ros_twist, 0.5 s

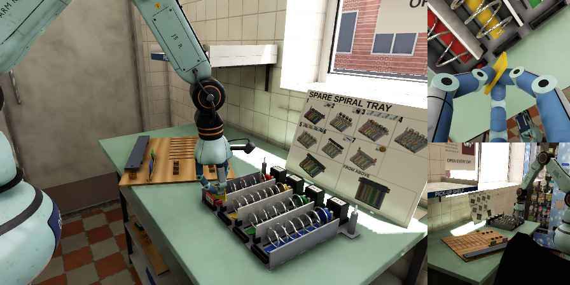R 458 -144 95, 10 -1 -99, -94 -32 -9, 2, tips 0 -13 146, 7 3 145, -7 3 145. Base. Camera 117 -648 451, 51 78 -35, 83 -55 0

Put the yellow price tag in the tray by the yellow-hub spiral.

twist: {linear: {x: 0.009, y: -0.038, z: -0.058}, angular: {x: 0.08, y: -0.01, z: -0.66}}
gripper: {position: 0.000}
thumb: {thumb_x: 0.000, thumb_y: 0.000, thumb_z: 0.000}
index: {index_x: 0.000, index_y: 0.000, index_z: 0.000}
middle: {middle_x: 0.000, middle_y: 0.000, middle_z: 0.000}
cmd_vel: {linear: {x: 0.000, y: 0.000}, angular: {z: 0.000}}
